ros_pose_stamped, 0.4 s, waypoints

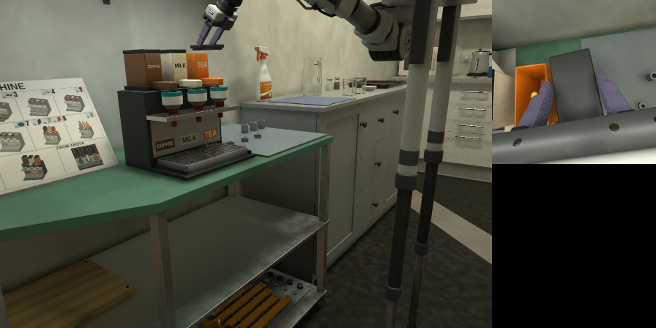R 766 234 1167, 64 5 -77, 9 -100 1, 57. Base. Camera -131 1164 1103, 60 -75 -27, -79 -62 -3
pose: {position: {x: 0.7661, y: 0.2337, z: 1.1671}, orientation: {x: -0.939, y: -0.042, z: -0.341, w: 0.012}}
gripper: {position: 0.0567}
base: {forward: 0.0000, left: 0.0000, turn_left: 0.000}

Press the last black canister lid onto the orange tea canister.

pose: {position: {x: 0.7351, y: 0.3062, z: 1.1708}, orientation: {x: -0.940, y: -0.002, z: -0.341, w: -0.003}}
gripper: {position: 0.0467}
base: {forward: -0.0001, left: 0.0000, turn_left: 0.000}
